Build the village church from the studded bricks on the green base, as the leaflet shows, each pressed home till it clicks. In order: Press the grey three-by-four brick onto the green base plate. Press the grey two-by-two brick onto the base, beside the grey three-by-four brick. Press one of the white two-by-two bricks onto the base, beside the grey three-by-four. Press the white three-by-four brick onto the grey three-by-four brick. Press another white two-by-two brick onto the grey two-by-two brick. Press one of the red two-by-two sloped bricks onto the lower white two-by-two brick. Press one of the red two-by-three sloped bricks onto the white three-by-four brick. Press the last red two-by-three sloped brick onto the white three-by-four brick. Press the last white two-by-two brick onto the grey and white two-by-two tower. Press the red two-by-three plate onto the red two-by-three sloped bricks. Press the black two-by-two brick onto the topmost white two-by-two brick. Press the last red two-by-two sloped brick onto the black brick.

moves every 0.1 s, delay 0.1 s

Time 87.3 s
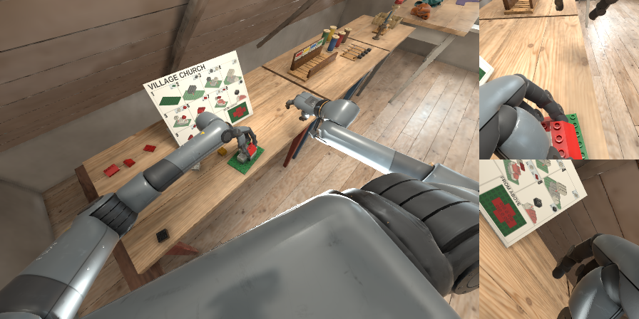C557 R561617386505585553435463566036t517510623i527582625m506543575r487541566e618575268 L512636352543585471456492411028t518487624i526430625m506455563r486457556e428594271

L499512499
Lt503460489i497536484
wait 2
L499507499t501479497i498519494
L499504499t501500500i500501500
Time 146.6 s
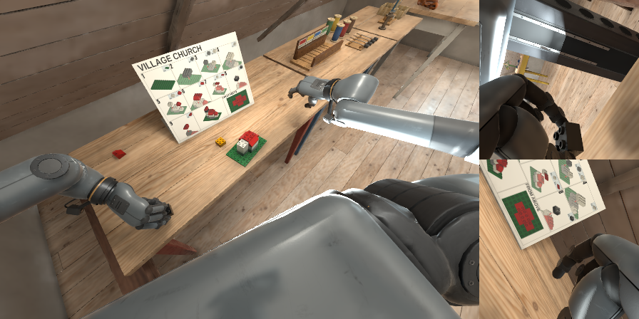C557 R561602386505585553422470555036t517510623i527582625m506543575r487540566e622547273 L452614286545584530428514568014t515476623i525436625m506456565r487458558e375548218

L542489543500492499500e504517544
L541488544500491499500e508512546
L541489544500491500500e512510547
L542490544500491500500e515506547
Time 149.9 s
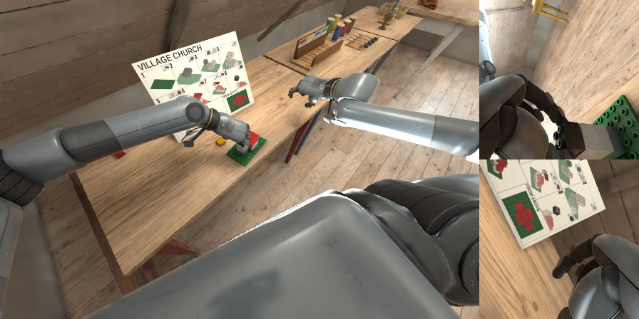C557 R561602386505585553422470555036t517510623i527582625m506543575r487540566e622547274 L504612344534583545410514542013t515475623i525436625m506455564r486458557e404558275

L500510500500500500500
hold
Lt506464485
hold
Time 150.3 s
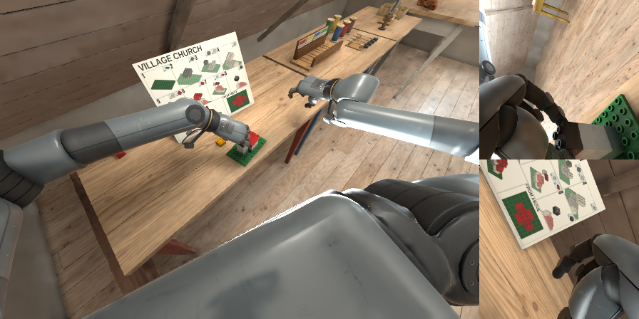C557 R561602386505585553422470555036t517510623i527582625m506543575r487541566e622547274 L504612344534582546410514541013t514475623i525436625m506455564r486458557e404558275

hold
L501509501
hold
L501508501t506472491i498527488
L501506501t502490498i499510497
L501503501t500501500i500499500
L501502501t500501500i500499500
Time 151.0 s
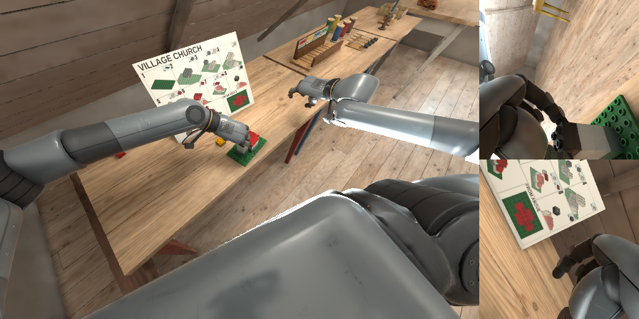C557 R561602386505585553422470555036t517510623i527582625m506543575r487541566e622547274 L504613344534583545410514541014t513476623i525435625m506455564r486458557e404558275

L501499501t500501500i500499500
Lt501502500i500498500
L500495500t501505500i500495500m500500502r500501501
L500487500t503510500i501489500m500501505r500501505
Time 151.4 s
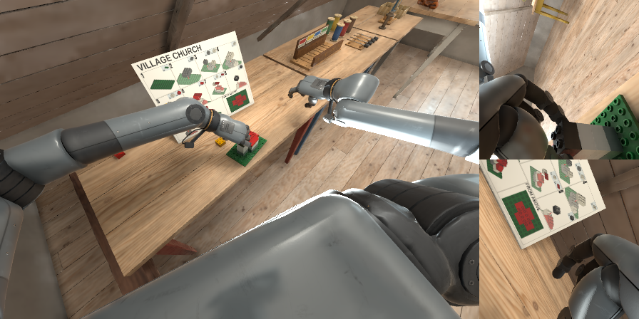C557 R561602386505585553422470555036t517510623i527582625m506543575r487541566e622547273 L504612344533583545410514541018t513478623i525432625m506455564r486458557e404558275

L497479500500498500500t503511500i501487500m500501507r500502506
L482476499499489501500t503508501m500501507r500501506e482472489
L468477498498479501500t501503501m500500505r500501505e474459480
L462486498498476501500m500500504e476458477
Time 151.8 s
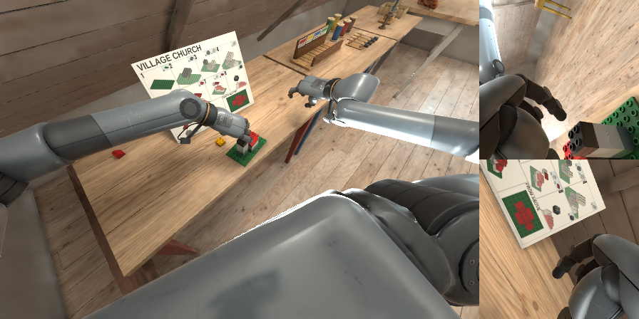C557 R561602386504585553422470555036t517510623i527582625m506543575r487541566e622547273 L498603344527584548406513530035t516489623i527419625m506457572r487460564e397546270

L462496498499476501500r500500502e481463477
L464502498498477500500t501500500
L468503498498477499500e480513475
L469503499498476499500e480534475
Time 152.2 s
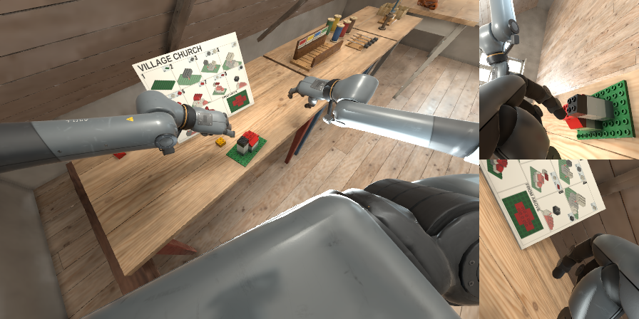C557 R561603386505585553422470555036t517510623i527582625m506543575r487541566e622547273 L481602343509585552401513495035t517489624i527418625m506457575r487460566e389540260

L466503500498474500500e483538474
L462503500499470500500
L461504500499468500500
L461504501498467499500
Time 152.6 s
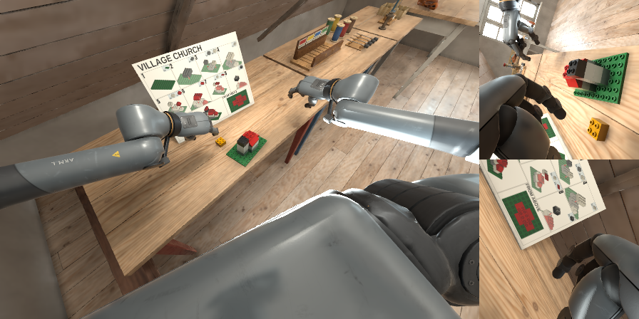C557 R561602386505585553422470555036t517510623i527582625m506543575r487540566e622547273 L465604342488587548412513455035t517489624i527418625m506457575r487460566e383555249

L460504502498466499500
L461504501498466499500
L462504501498467499500e500509497
L462504501499467499500e502507501
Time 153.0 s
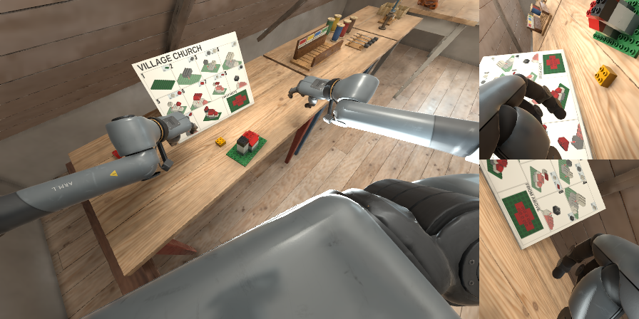C557 R561602386505585553422470555036t517510623i527582625m506543575r487541566e622547273 L447605342469589534445512418035t517490624i527418625m506457575r487460566e382562245

L461504502499467499500e503507503
L461504502499467498500e504507505
L460504501499467498500e504506506
L460504501499467498500e505506508
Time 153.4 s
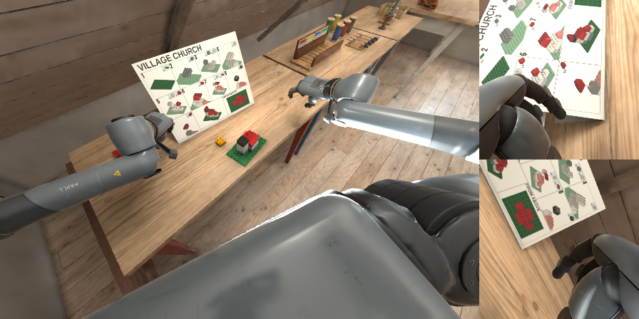C557 R561602386505585553422470555036t517510623i527582625m506543575r487541566e622547273 L429607342460590514492512401035t517490624i527418625m506457575r487460566e383564246

L459505502499467498500e506505510
L457505502499467498500
L455505501500467498500e504500508
L453505501500467498500e504498509
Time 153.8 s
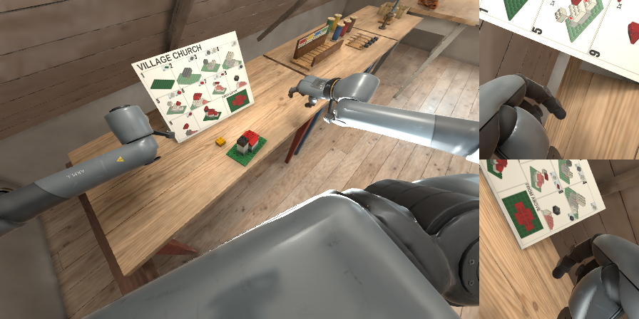C557 R561602386505585553422470555036t517510623i527582625m506543575r487541566e622547273 L411609341462592493541510409035t517490624i527418625m506457575r487460566e385566249

L451506501501467499500e505501509
L448509500501468499500e506504509
L451513500501471499500e506506507
L462518500501477499500e507508507
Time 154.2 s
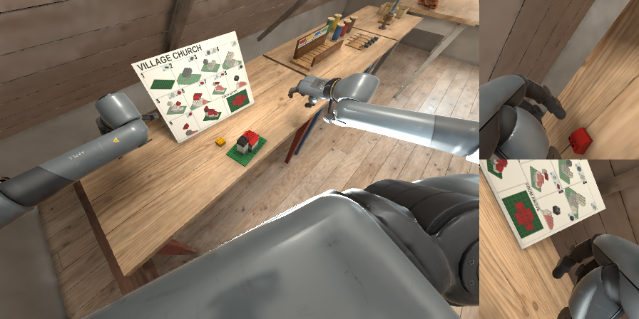C557 R561602386505585553422470555036t517510623i527582625m506543575r487541566e622547273 L389612341472593478580510440035t517490624i527418625m506457575r487460566e387567252

L475520500501484499500e506507506
L489516500501492500500e505507505
L497510500500497501500e503505502
L500505500
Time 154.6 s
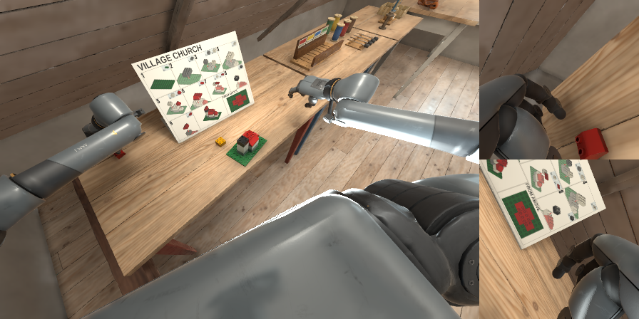C557 R561602386505585553422470555036t517510623i527582625m506543575r487540566e622547273 L380620340478594474590509458035t517490624i527418625m506457575r487460566e389570254

L500501500500500500500
hold
hold
L500504500t500496500i500505500
L501509501500499500500
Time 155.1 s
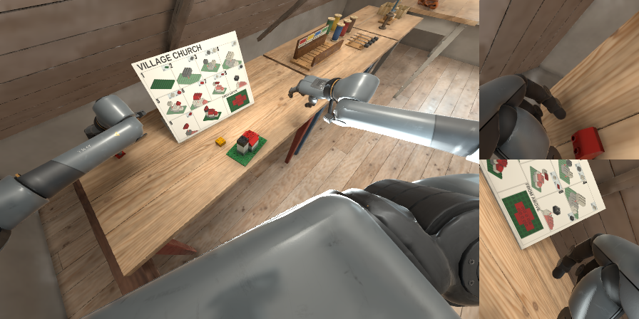C557 R561602386505585553422470555036t517510623i527582625m506543575r487541566e622547273 L380621340478594473591509459035t517489624i527419625m506457575r487460566e390570254

L501513501i500505500
L501513500t500497500i500505500
L500511499t500497500i500505500
L500508500t500496500i500505500
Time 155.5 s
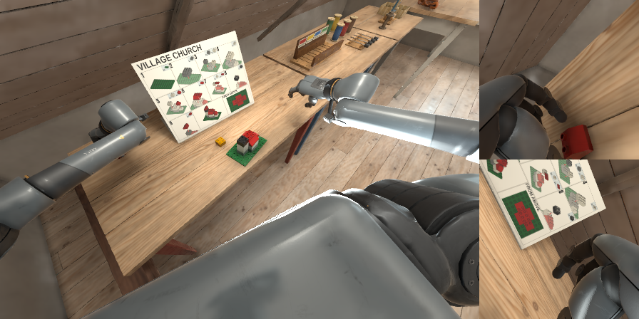C557 R561602386505585553422470555036t517510623i527582625m506543575r487541566e622547273 L380626340479594473591509460028t517485624i526425625m506457575r487460566e391573255

L500504500t500496500i500505500
Lt500496500i500505500
L500500500t500495500i500505500
Lt500495500i500505500
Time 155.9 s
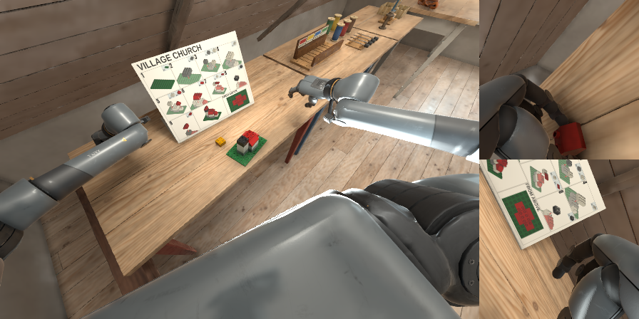C557 R561602386505585553422470555036t517510623i527582625m506543575r487541566e622547273 L380628340478594473591509460020t517481624i525432625m506457575r487460566e391573255

Lt500495500i500505500
Lt500495499i500504499
Lt501486497i499513496m500500498r500500498
Lt502477493i498522491m500500497r500500497
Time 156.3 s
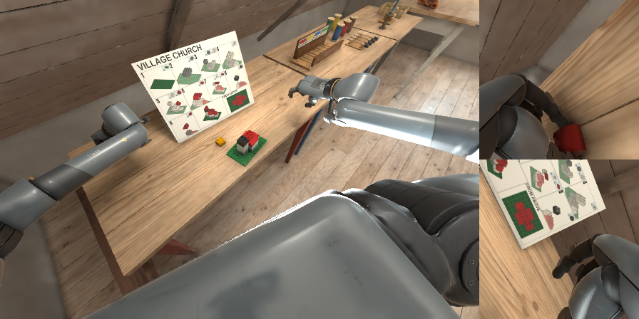C557 R561602386505585553422470555036t517510623i527582625m506543575r487541566e622547273 L380628341478594473591509460015t517477624i525434625m506457574r487460566e391573255

Lt503474492i498524490m500500497
Lt504474492i498526489m500500497r500500497
L500498500m500500497r500500497
L502489500501503500500t506475492m500500497
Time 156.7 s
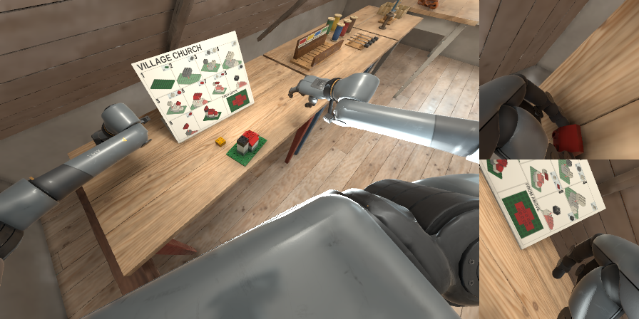C557 R561602386505585553422470555036t517510623i527582625m506543575r487540566e622547273 L380627340478594473591509460013t514475623i525435625m506457570r487460562e391573255

L508479500501508500500m500500497r500500497
L525474499500517500500
L543474499500526500500t507475492m500500497r500499497e489487489
L552480499500531500500e490488489
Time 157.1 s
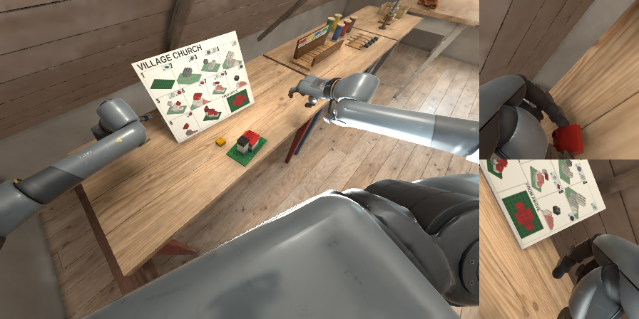C557 R561602386505585553422470555036t517510623i527582625m506543575r487541566e622547273 L391617341472594480578510438013t514475623i525435625m506457567r487459559e387569251

L553486500499533500500e492492490
L551490500499535500500m500499498r500499499e493494490
L548491499500535499500e494493491
L546492499500534499500e494493491
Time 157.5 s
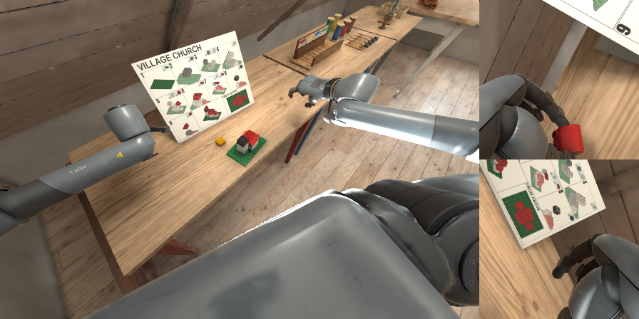C557 R561602386505585553422470555036t517510623i527582625m506543575r487540566e622547273 L413612341465594496537510408014t515475623i525435625m506456564r487458557e384566247

L545492499500535499500e495493492
L544492500500535499500e495492493
L542492500500535499500e496491495
L541492500500535500500e497491498
